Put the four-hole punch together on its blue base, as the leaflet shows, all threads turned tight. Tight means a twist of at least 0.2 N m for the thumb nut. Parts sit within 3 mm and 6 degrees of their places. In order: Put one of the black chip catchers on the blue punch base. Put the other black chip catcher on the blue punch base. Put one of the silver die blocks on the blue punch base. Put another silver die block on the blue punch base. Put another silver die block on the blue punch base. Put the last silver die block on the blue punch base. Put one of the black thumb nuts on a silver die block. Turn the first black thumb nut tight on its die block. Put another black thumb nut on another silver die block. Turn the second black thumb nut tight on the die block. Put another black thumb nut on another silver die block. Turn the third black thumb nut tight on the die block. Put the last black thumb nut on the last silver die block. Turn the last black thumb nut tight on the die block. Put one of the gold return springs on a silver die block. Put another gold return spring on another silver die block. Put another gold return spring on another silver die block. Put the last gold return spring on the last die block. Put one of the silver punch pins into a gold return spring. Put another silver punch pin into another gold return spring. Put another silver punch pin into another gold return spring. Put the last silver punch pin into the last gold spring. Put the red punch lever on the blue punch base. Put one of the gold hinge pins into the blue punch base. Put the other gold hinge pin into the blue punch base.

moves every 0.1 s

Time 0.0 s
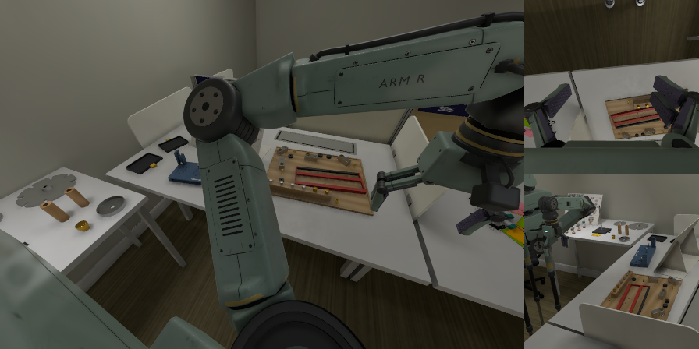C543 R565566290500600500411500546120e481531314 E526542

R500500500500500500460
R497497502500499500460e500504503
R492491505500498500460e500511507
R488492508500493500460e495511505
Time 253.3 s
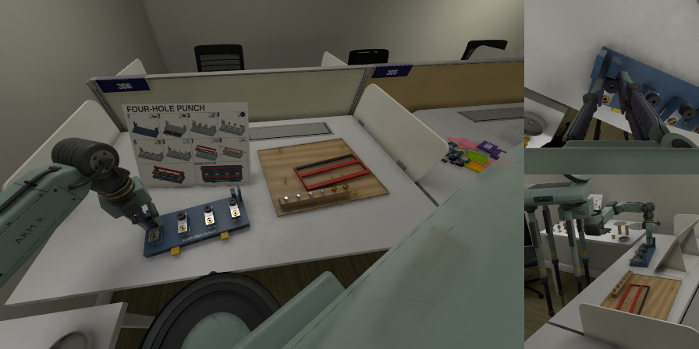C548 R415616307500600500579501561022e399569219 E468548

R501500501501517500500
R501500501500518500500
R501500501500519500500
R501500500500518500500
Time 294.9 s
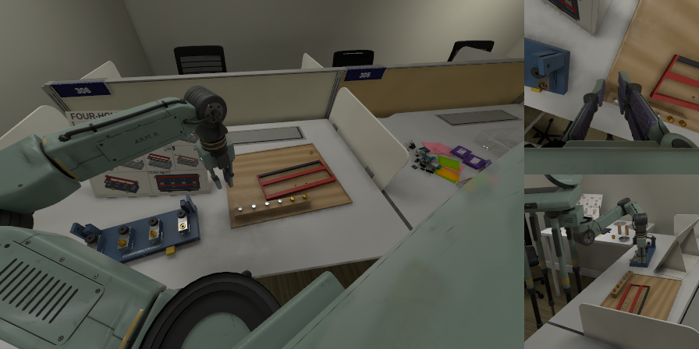C548 R469606336499600499582501557021e407548271 E468548

R547504535e526497553
R547504536e530498551
R547504536501501500500e533501550
R547504535e535501546
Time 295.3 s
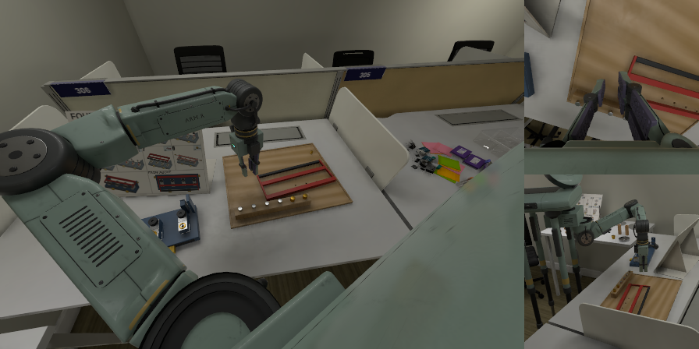C548 R488608350499600499583501556021e419547293 E468548

R548504536e538502544
R548505537501501499500e542504542
R547505537e543507539
R546505535501501500500e545507535
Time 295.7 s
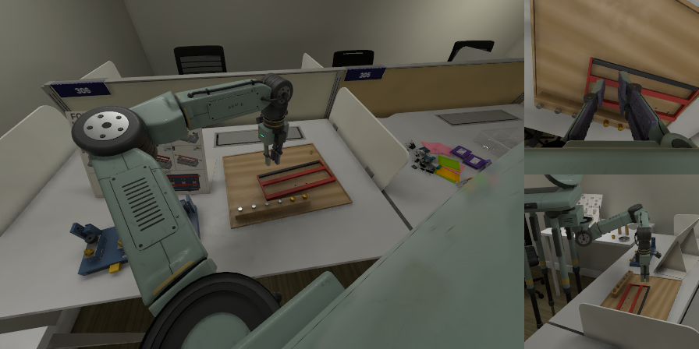C548 R508610365500600499584501555021e436548311 E468548

R547504535501501500500e547508532
R548505536e550509529
R546505537501501500500e553510526
R546505537e555511522
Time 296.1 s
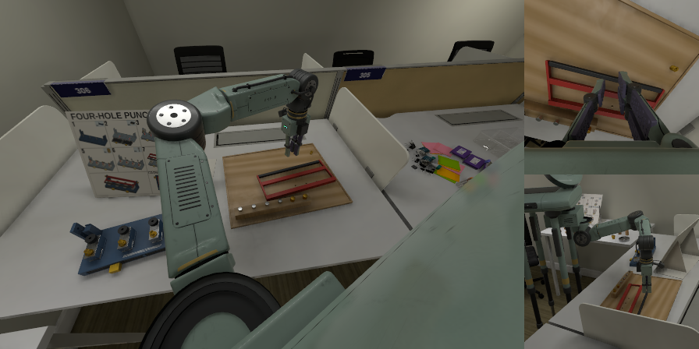C548 R528611379499600499584501553021e458552323 E468548

R547505537e560512519
R547506536501501499500e563513515
R542508533
R535511528502501500500
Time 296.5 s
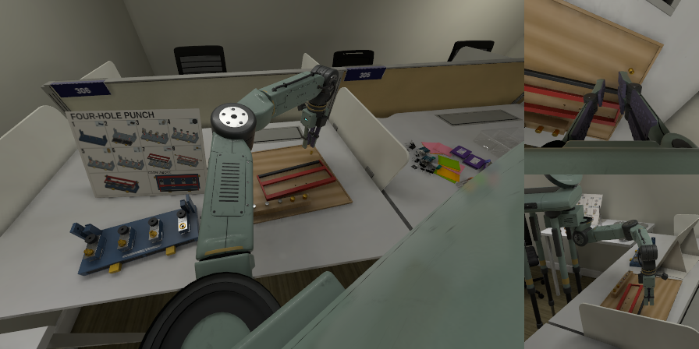C548 R547613393500600498585501552021e484557329 E468548

R523515519
R511517511
R502512505
hold
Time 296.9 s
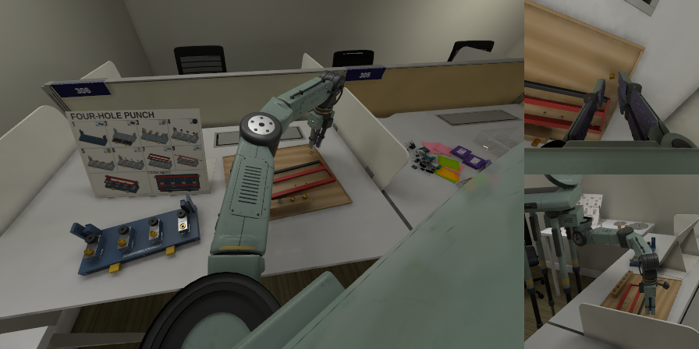C548 R554619398500600499585501552021e495562330 E468548

hold
hold
hold
R499508500
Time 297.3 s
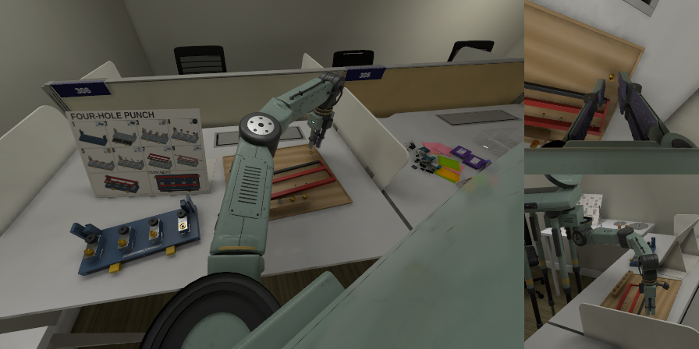C548 R554619398500600500585500552021e495562330 E468548

R499515500
R500520500
R500518500e498507501
R500514499e497503500
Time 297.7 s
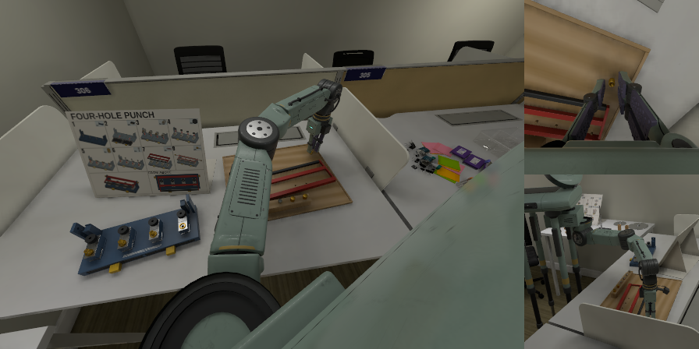C548 R554626398500600500585500552021e494566330 E468548

R499508500
R500504500
hold
hold
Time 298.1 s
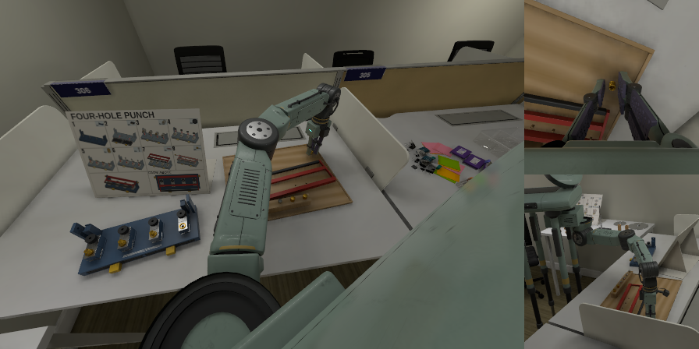C548 R554628398500600500585500552021e493566330 E468548

R500500500500500500479
hold
R500500500
hold
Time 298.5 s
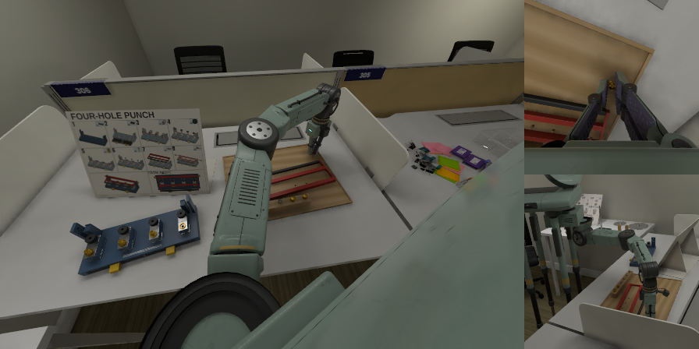C548 R554628398500600500585500552009e494566330 E468548

hold
hold
hold
hold
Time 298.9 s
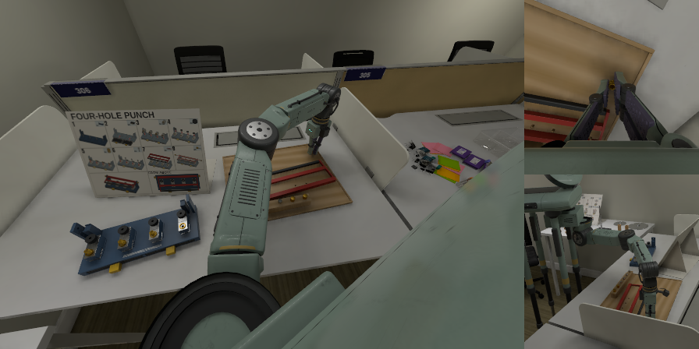C548 R554628398500600500585500552008e494566330 E468548

hold
hold
R499487499
R495474496
R483467487
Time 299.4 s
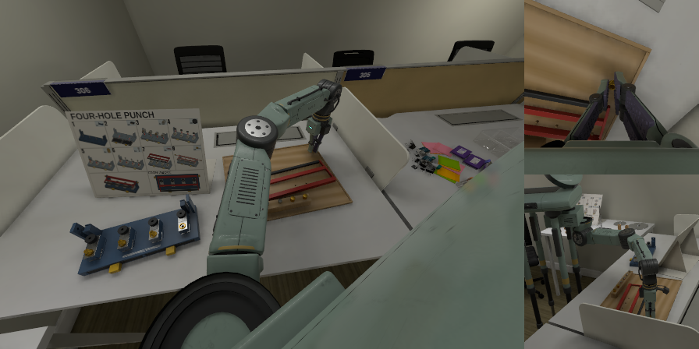C548 R553623397500600500585500552008e492564330 E468548

R471471476e453476495
R460479469499499500500e440477491
R457488466e439482486
R455494464499499500500e440487484
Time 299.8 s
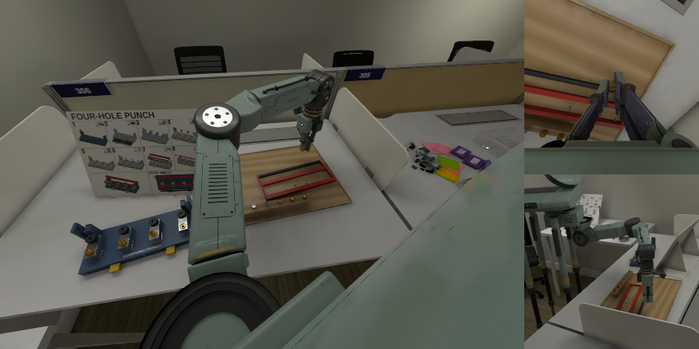C548 R539614386500600501585500553008e470555327 E468548

R456497464498499500500e445490481
R455497464e448491478
R455497464498499500500e449492474
R455497464499499500500e452492471
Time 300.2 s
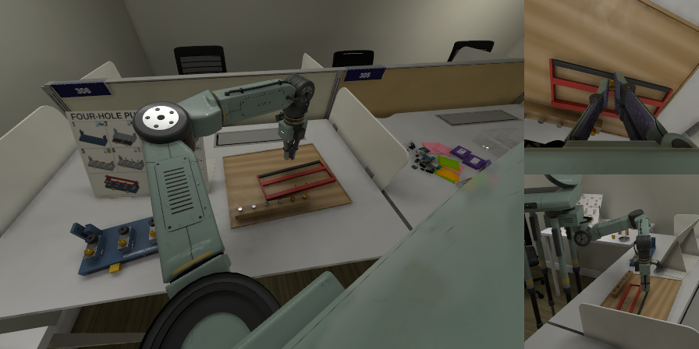C548 R521613372500600501584500554008e447551318 E468548

R455497464499499500500e454493468
R456498464499499500500e457494466
R455497464e458496463
R456497464499499501500e461497461
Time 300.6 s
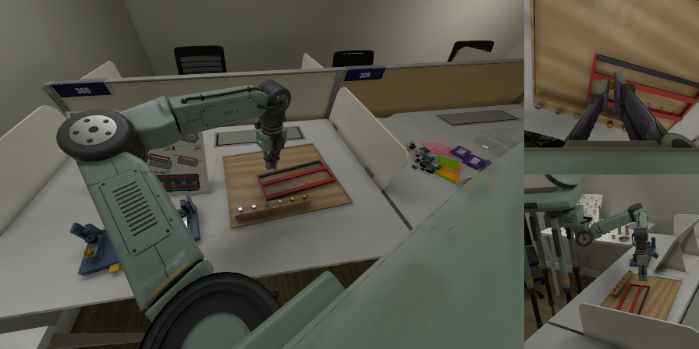C548 R502611357500600501584499555008e429548304 E468548

R455497463e463497457
R455497464499499500500e465498454
R455497464e467500451
R454497464499499500500e470501448
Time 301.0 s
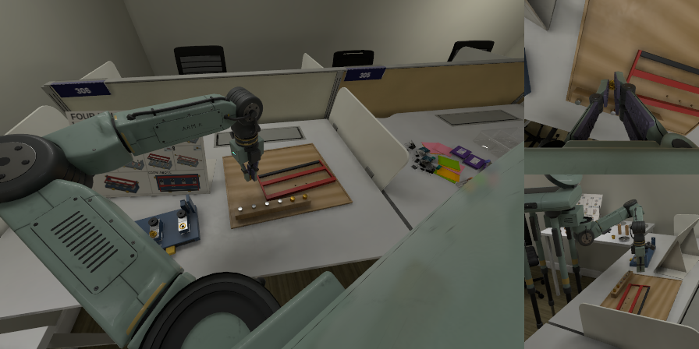C548 R484610343500600501583499556008e413547285 E468548

R455498464499499500500e473503446
R456497464e477505445
R456497464499499500500e480508443
R454497463e484508439
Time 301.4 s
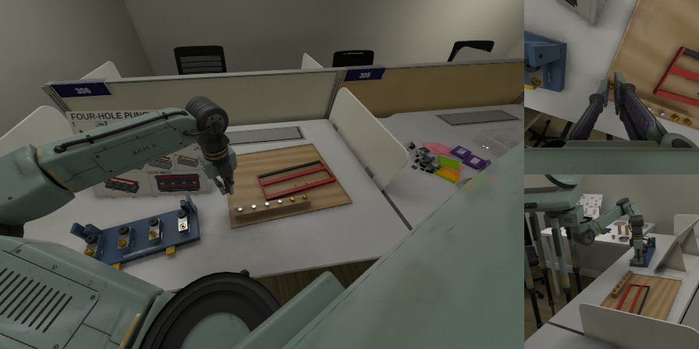C548 R466609328500600501582499557008e403549262 E468548

R454497464499499500500e489509440
R455497464499499501500e493510441
R457498465499499501500e497511443
R460501467e500513447
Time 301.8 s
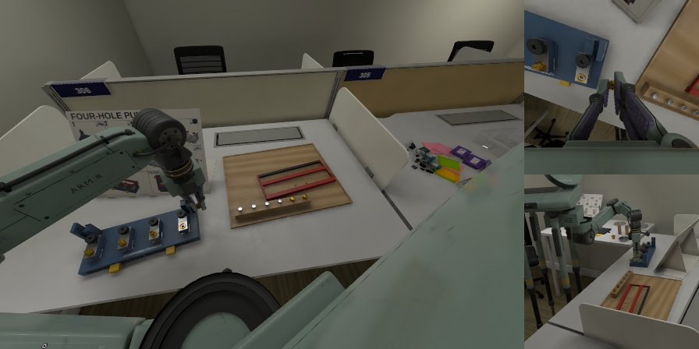C548 R447608314500600501581500558008e399553237 E468548

R465505472499499500500e502513454
R476511482
R488514491
R496510498
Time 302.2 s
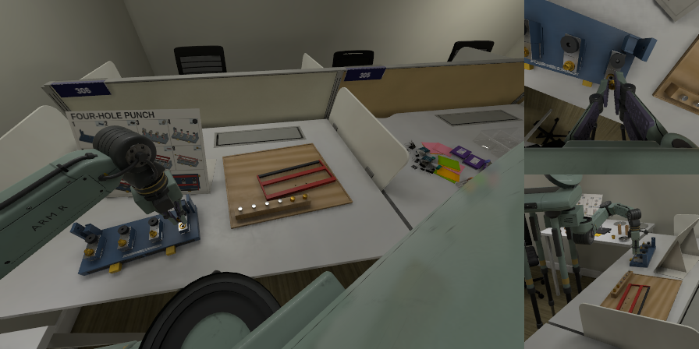C548 R437611306500600500581500559008e400558224 E468548

R499504499
hold
hold
R500500501
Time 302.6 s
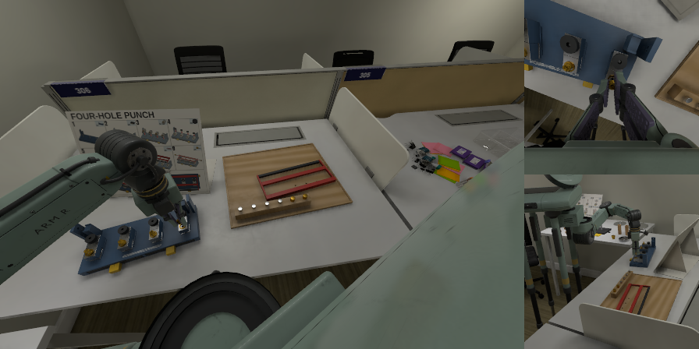C548 R437612305500600500581500559008e400559223 E468548

hold
hold
hold
R500505499501500500500
R501510499501500501500
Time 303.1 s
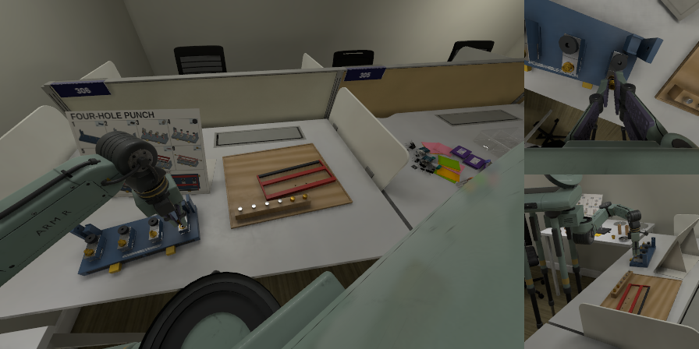C548 R437614305500600500581500559008e399559223 E468548

R501511499
R501508500
R501505500
hold
R500502501
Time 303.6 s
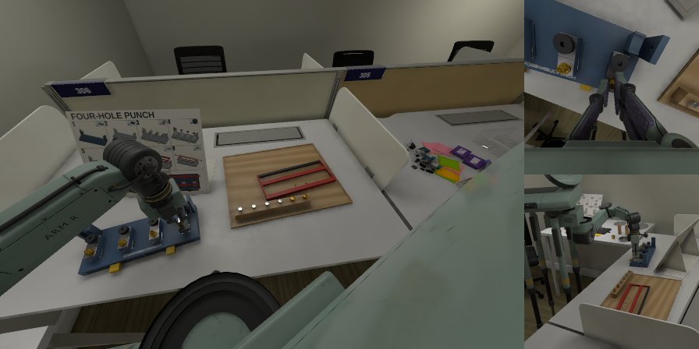C548 R437616305499600501581501559008e399561223 E468548

R498502501
R498502499
R499502497
R501504498
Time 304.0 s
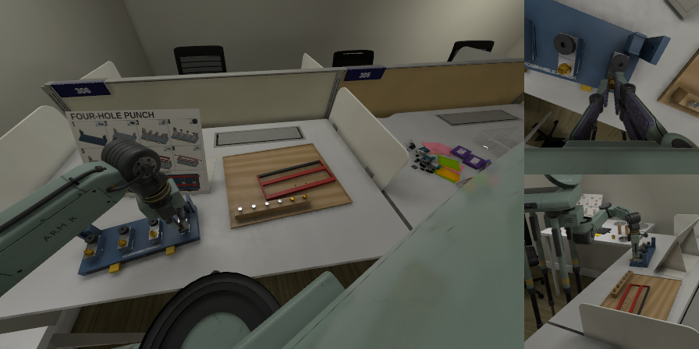C548 R437616305499600501581500559008e399562223 E468548

R501505500
hold
R500501501
R500501501
hold
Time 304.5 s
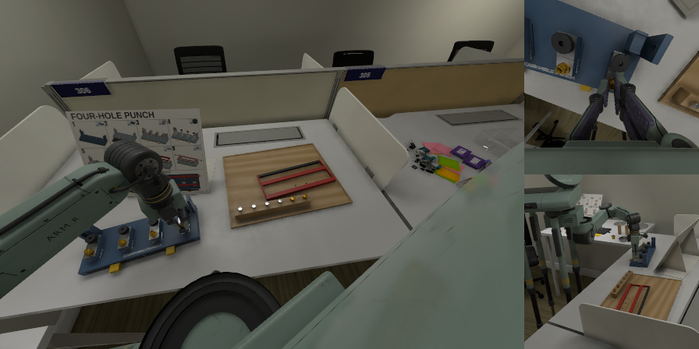C548 R437617305499600500581501559008e399562223 E468548

R500501501500500500510
hold
hold
hold
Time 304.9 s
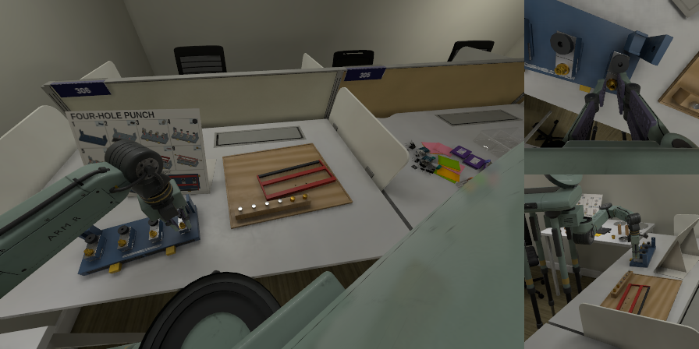C548 R437617305499600500581501559018e399562224 E468548

hold
hold
R502487501e501491500
R507476502500499500505e502484504
R523476508500498500500e500481519
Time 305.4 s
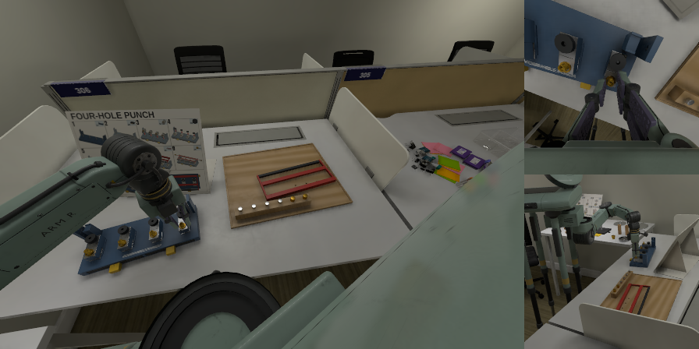C548 R438613305499600501581501559018e399559224 E468548

R539483515500497500500e499479536
R549492519500497499500e501479548
R552498519500496499500e503481552
R553502519500496499500e507482556
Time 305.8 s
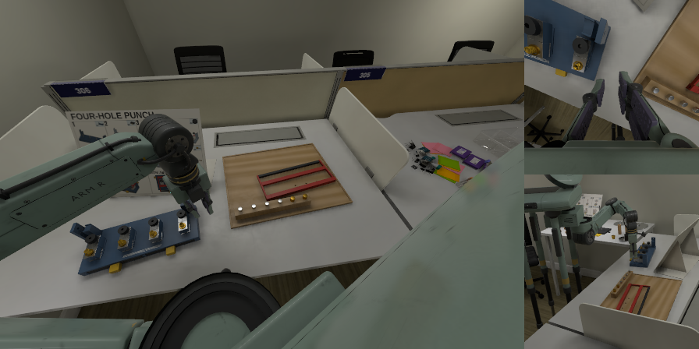C548 R456608312499600500578501563023e400550241 E468548

R553503519500496499500
R547506518500496499500e508502557
R539509515500497499500e507511550
R525513510500498499500
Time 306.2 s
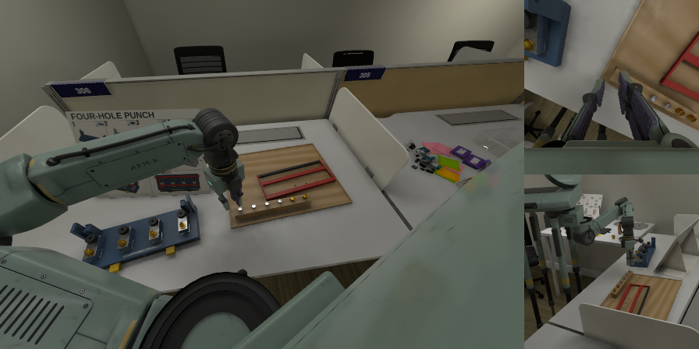C548 R475611319499600500574501567023e404549264 E468548

R512513505
R504509501
hold
R500501500
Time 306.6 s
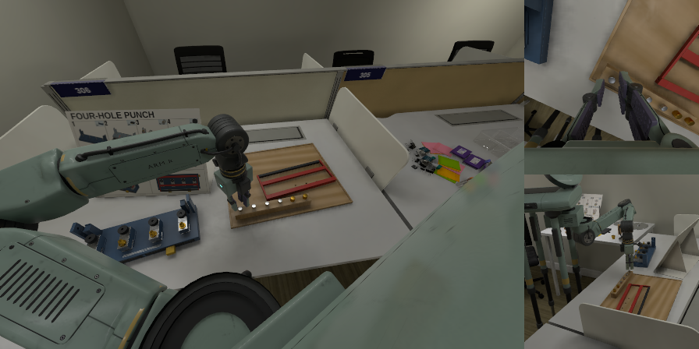C548 R479614320500600500574500567023e405550269 E468548

hold
hold
hold
R500510500
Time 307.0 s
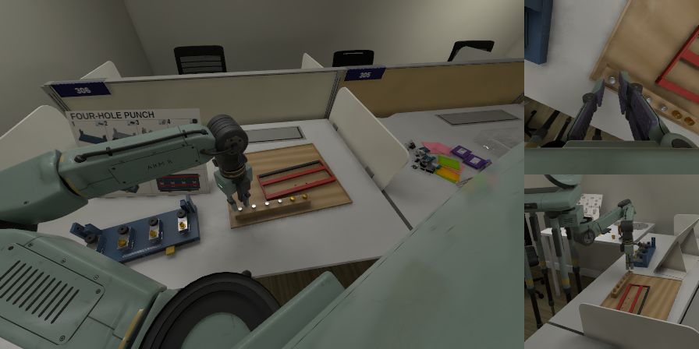C548 R479614320500600500574500567023e404550268 E468548

R500518500
R500519499
R500513499
hold
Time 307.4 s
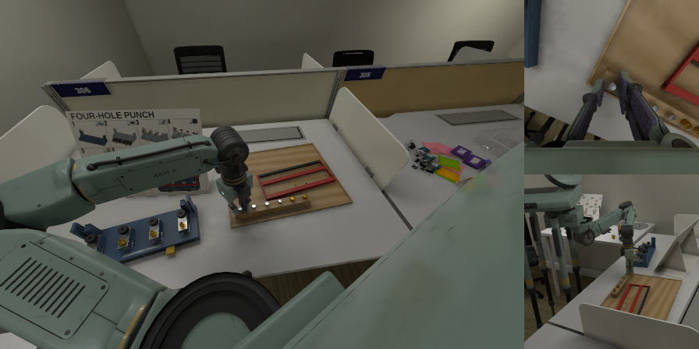C548 R479621320500600500574500567023e404554270 E468548

R500502500
hold
R500500500500500500477
hold
hold
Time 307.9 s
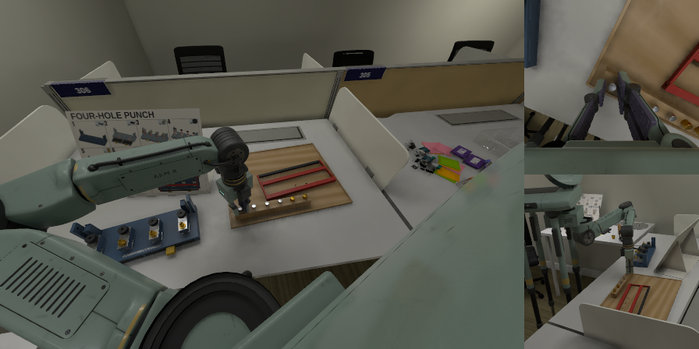C548 R479621320500600500574500567016e404554270 E468548

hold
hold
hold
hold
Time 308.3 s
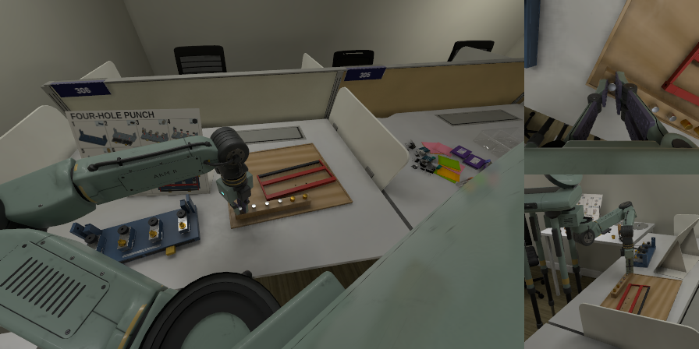C548 R479621320500600500574500567011e404554270 E468548

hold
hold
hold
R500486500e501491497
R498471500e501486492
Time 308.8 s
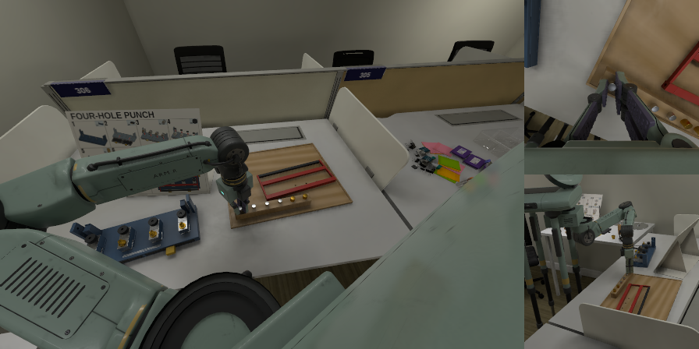C548 R479620320500600500574500567011e404553269 E468548

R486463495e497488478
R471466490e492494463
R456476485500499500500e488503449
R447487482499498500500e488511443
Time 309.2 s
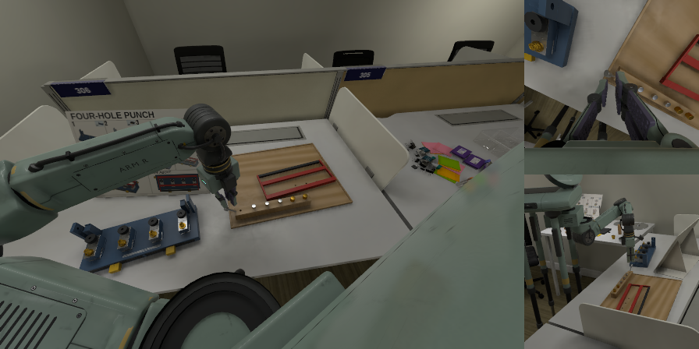C548 R468606317500600501574499568010e401550256 E468548

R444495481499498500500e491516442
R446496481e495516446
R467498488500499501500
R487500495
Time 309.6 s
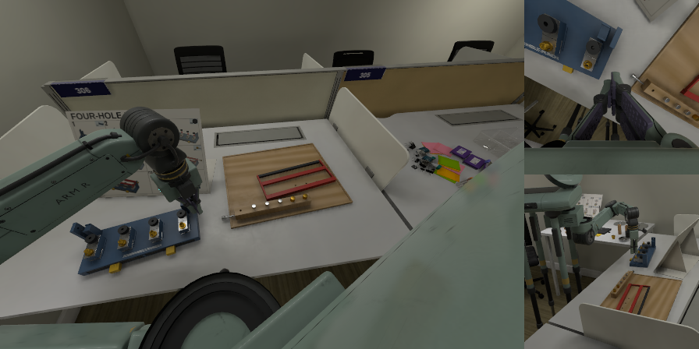C548 R449604310501600501572499569000e399556235 E468548

R499501500
hold
R500500500500500500524
R503503501500495500500
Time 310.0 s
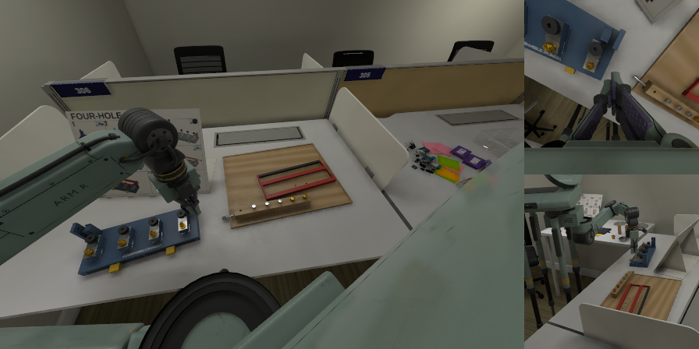C548 R448605310500600501572500569000e399556235 E468548

R506507503500489500500
R508511504500484500500
R509512504500482500500
R509512504500481500500e502491507
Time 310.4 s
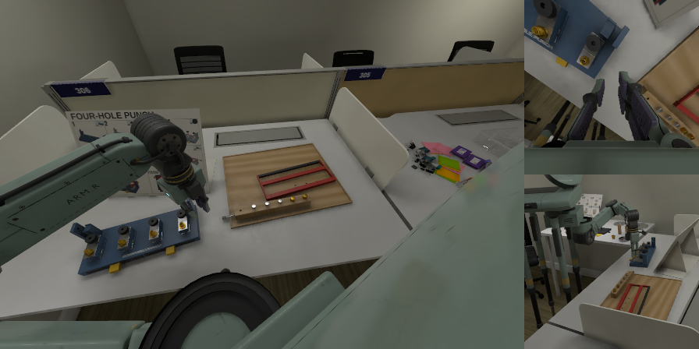C548 R451608311500600500557500582024e399555238 E468548

R509511505500481500500
R509512505500481500500
R509512504500481500500
R509512504500481500500
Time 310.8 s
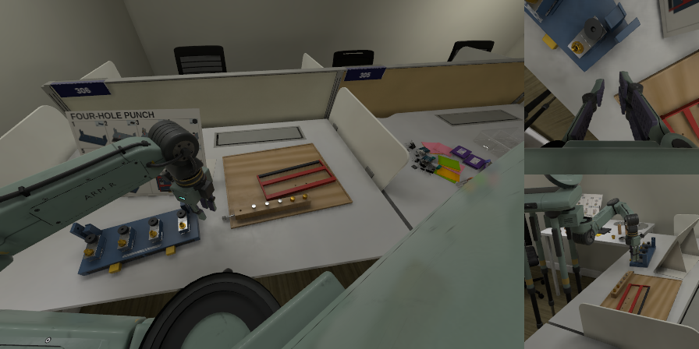C548 R455613313500600500532500595024e400552242 E468548

R509511505501482500500e502493509
R509511505501482500500e503492510
R510511504500481500500e502492510
R510512504500481499500e503495512
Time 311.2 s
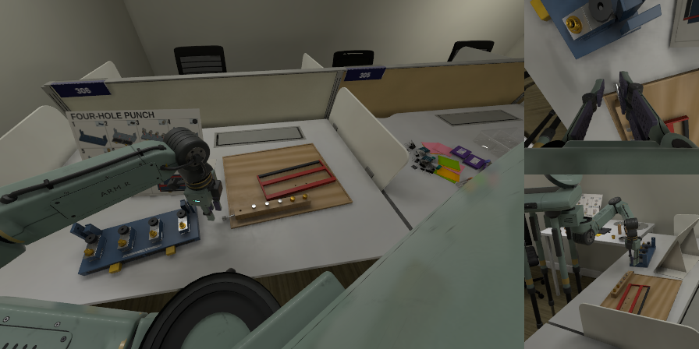C548 R459618315499600500506500600024e401549247 E468548

R508511504500482500500
R507510504500484500500
R506507503500488500500
R504504502500493500500
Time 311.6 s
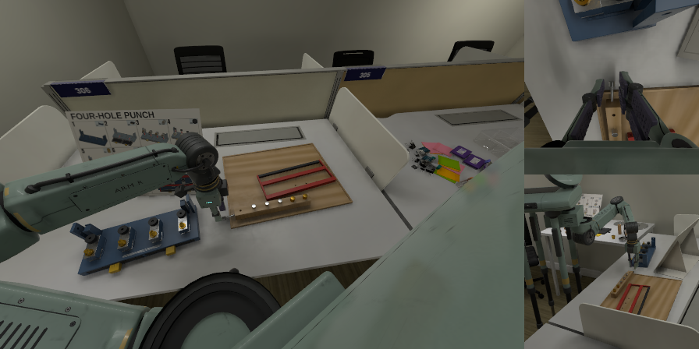C548 R462622316500600500484500599024e401548251 E468548

R502502501501497500500
hold
hold
hold
hold
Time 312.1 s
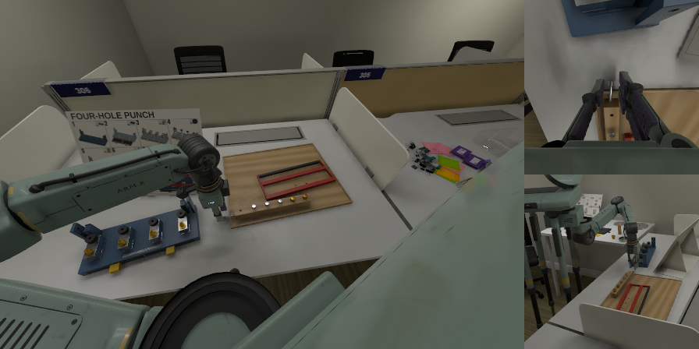C548 R463623317500600500481499598024e401548251 E468548

hold
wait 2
R500509500499501500500
R500517499499502500500
R500518499
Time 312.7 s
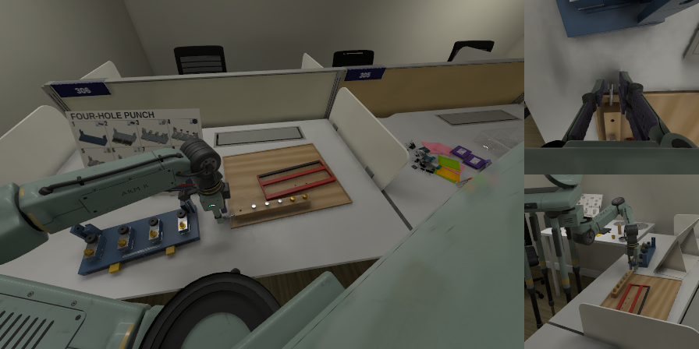C548 R463627316500600499483500599024e401549252 E468548

R500513500
R500506500
hold
hold
R500500500500500500476
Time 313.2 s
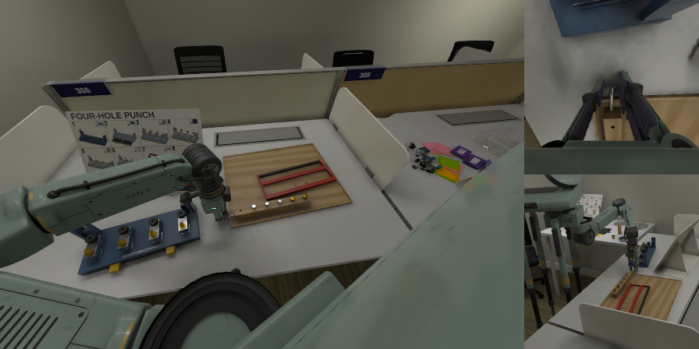C548 R463629316500600500483500599024e401551253 E468548

hold
hold
hold
hold
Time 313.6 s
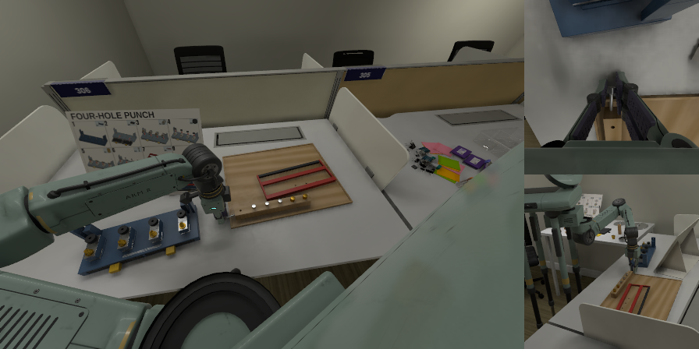C548 R462630316500600500483500599013e401551253 E468548

hold
hold
hold
hold
hold
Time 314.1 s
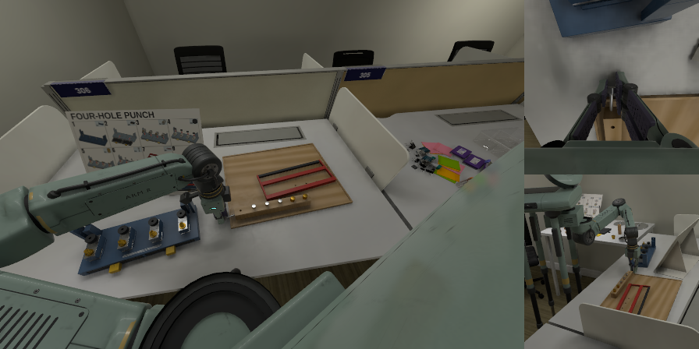C548 R462630316500600500483500599012e401551253 E468548

R495499499e499497493
R489497498e499497487
R484497497e499499484
R484499497e498501484
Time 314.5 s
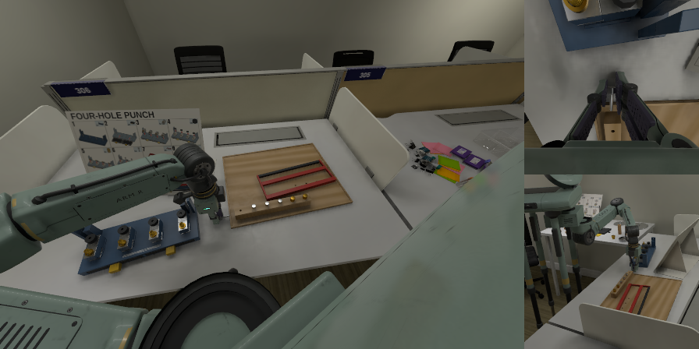C548 R458629316500600500483500599012e400551249 E468548

R488502498
R493503499500500500510
R497502500500500500507
hold
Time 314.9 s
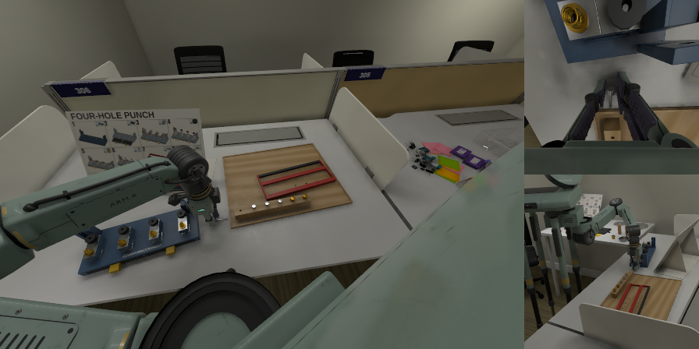C548 R455630315500600500483500599019e400552246 E468548

hold
hold
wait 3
R502500500501503497500
R503501500501505495480
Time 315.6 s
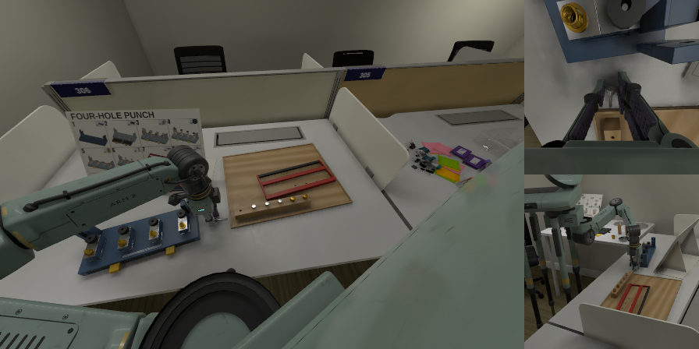C548 R455630315501600500484500599019e399552245 E468548

R503501500501504496500
hold
hold
hold
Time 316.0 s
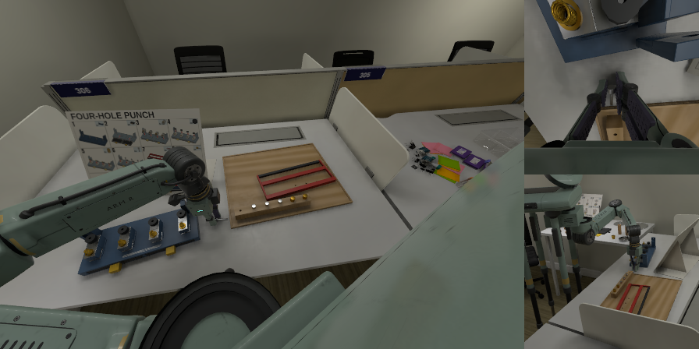C548 R456630315505600501488500599013e399554244 E468548

hold
hold
hold
R500486500
